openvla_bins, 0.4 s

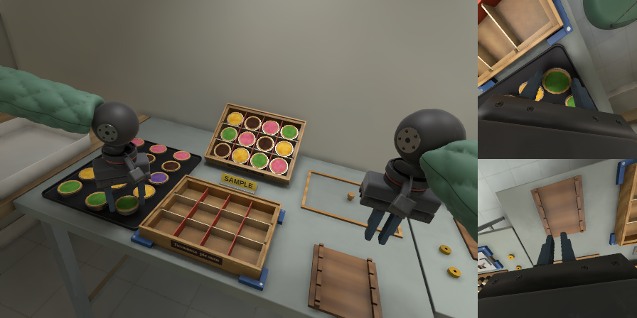R 261 144 523, -11 84 53, -94 -26 22, 14. L -269 104 661, -11 84 53, -89 15 -43, 56. Camera 513, 11 -84 -53

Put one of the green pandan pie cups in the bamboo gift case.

128 128 127 128 128 128 33 179 101 115 128 129 127 127
